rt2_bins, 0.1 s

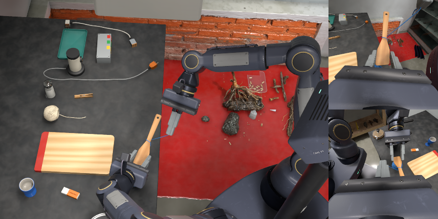R 374 117 1086, -38 66 -65, 87 50 0, 0. L 399 210 980, 44 -77 -47, -86 -50 1, 39. Camera -174 599 2309, 42 -35 -83, -59 -80 3

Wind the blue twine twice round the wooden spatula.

0 142 138 133 128 128 128 255 128 128 128 128 128 128 189
